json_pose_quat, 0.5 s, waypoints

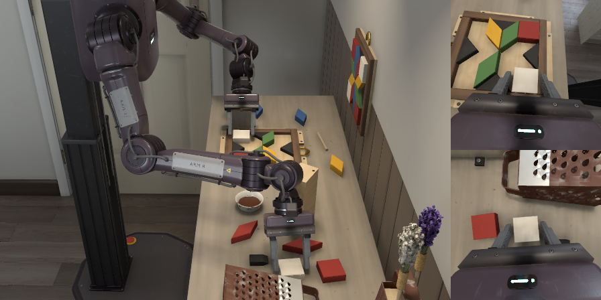R 521 -568 25, 7 -48 -88, -99 -14 0, 61. L 390 12 36, 1 -66 -75, -100 -2 0, 62. Base. Camera 432 -1502 939, -5 84 -54, 100 5 -2
{"right": {"position": [0.521, -0.568, 0.025], "rotation": [0.163, 0.731, -0.635, 0.189], "gripper": 0.061}, "left": {"position": [0.390, 0.012, 0.036], "rotation": [0.247, 0.668, -0.656, 0.248], "gripper": 0.062}, "base": [0.000, 0.000, 0.000]}

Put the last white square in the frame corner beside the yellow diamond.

{"right": {"position": [0.521, -0.568, 0.040], "gripper": 0.043}, "left": {"position": [0.391, 0.014, 0.051], "rotation": [0.246, 0.671, -0.653, 0.249], "gripper": 0.061}}
